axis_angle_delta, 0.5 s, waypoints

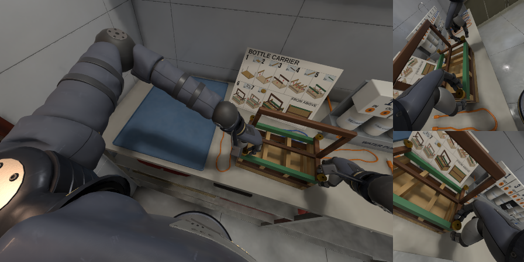R 442 -288 136, 0 -1 -100, 100 -5 0, 31, tips 15 24 124, 24 69 125, 7 70 125, -10 40 65, -22 40 57. L 429 -25 137, -1 0 -100, -46 89 0, 30, tips 16 -24 124, 24 -69 125, 6 -69 125, -10 -41 64, -22 -40 58. Base. Head 25 55. Camera 116 31 644, 52 24 -82, 42 -91 0

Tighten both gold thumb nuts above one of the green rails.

right position: 0.0 -0.1 0.0; rotation: 0.01 0.01 1.00 40.6; gripper: 3.1; thumb: 0.0 0.0 0.0; index: 0.0 0.0 0.0; middle: 0.0 0.0 0.0; ring: 0.0 0.0 0.1; little: 0.1 0.0 0.2
left position: 0.1 -0.2 0.1; rotation: -0.01 0.00 1.00 41.8; gripper: 3.0; thumb: 0.0 0.0 0.0; index: 0.0 0.0 0.0; middle: 0.0 0.0 0.0; ring: 0.0 0.0 0.1; little: 0.1 0.1 0.2
base: 0.0 0.0 0.0
head: 0.1 -0.1
